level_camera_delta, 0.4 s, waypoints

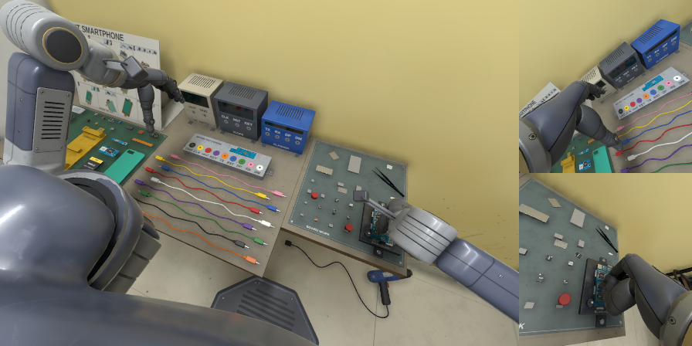R 322 535 199, 0 100 0, 67 0 74, 0, tips 21 44 80, 17 49 124, 6 44 74, -10 40 66, -22 39 60. L -229 335 407, 0 100 0, -37 0 -93, 96, tips 15 12 123, 21 -106 124, 4 -106 125, -13 -107 122, -28 -104 102. Base. Camera 571, 0 83 56, 100 0 0

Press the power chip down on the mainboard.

R498502502500497500500t500500500i500501500m500500500r500500500l500500500 L500500500500500500500 B500500500
